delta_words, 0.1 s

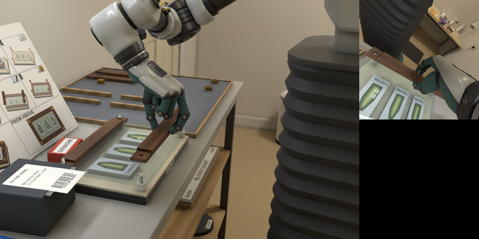R -22 330 840, -1 100 0, 96 1 -27, 25, tips 15 28 124, 24 68 125, 6 68 125, -10 43 56, -22 42 51. Base. Camera 434, 1 35 94, 100 -3 0

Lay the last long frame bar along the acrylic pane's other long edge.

R down 11 away 2 cw 1 tipright 1 close 15t502517495i499491498m500491497r500500500l501499501 B500500500
